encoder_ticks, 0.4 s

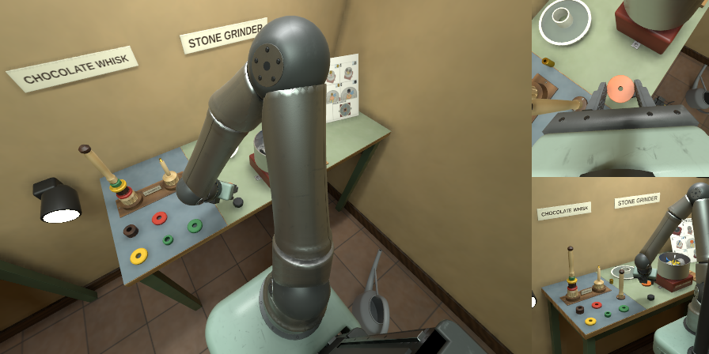R joints 31 24 53 141 -89 54 -35, 428 -21 108, 39 -49 -78, -78 -62 0, 49. Torso joints 494. Camera -4 108 700, 52 -35 -78, -55 -83 0
2403,2326,2647,3658,1039,2668,1644,49,494

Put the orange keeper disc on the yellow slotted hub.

2571,2184,2627,3631,1099,2504,1417,39,494
